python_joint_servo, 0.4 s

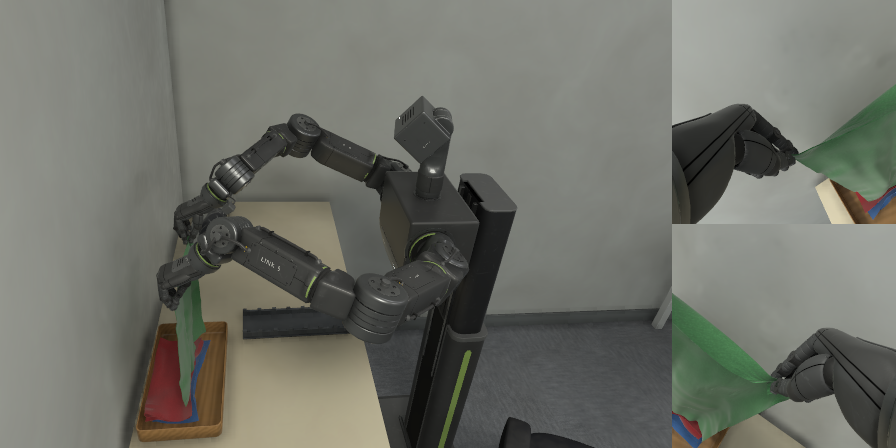R joints 116 12 -105 76 77 -67 70, 637 10 373, 11 1 -99, 99 0 11, 0, tips 12 34 105, 18 45 106, 2 43 106, -11 38 103, -23 40 92. L joints 115 49 -101 87 80 -63 43, 637 249 390, 11 -6 -99, -99 0 -11, 0, tips 12 -39 104, 19 -42 106, 3 -36 104, -11 -38 102, -24 -40 91. Torso joints 734. Base. Camera 479 1065 1069, -16 -84 -52, -99 14 7
right.servo_j([2.019, 0.205, -1.841, 1.323, 1.346, -1.175, 1.215])
right.gripper.move(0.000)
right.move_thumb(0.012, 0.034, 0.105)
right.move_index(0.018, 0.045, 0.106)
right.move_middle(0.002, 0.043, 0.106)
right.move_ring(-0.011, 0.038, 0.103)
right.move_little(-0.023, 0.040, 0.092)
left.servo_j([2.002, 0.858, -1.754, 1.523, 1.399, -1.108, 0.745])
left.gripper.move(0.000)
left.move_thumb(0.012, -0.039, 0.104)
left.move_index(0.019, -0.042, 0.106)
left.move_middle(0.003, -0.036, 0.104)
left.move_ring(-0.011, -0.038, 0.102)
left.move_little(-0.024, -0.040, 0.091)
torso.move(0.734)
base.move(0.000, 0.000, 0.000)

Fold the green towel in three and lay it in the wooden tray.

right.servo_j([2.022, 0.210, -1.876, 1.356, 1.340, -1.149, 1.253])
right.move_thumb(0.017, 0.065, 0.089)
right.move_index(0.016, 0.026, 0.098)
right.move_middle(0.004, 0.035, 0.101)
right.move_ring(-0.011, 0.038, 0.102)
left.servo_j([1.986, 0.874, -1.761, 1.554, 1.376, -1.093, 0.768])
left.move_thumb(0.016, -0.062, 0.092)
left.move_index(0.015, -0.025, 0.097)
left.move_middle(0.004, -0.034, 0.102)
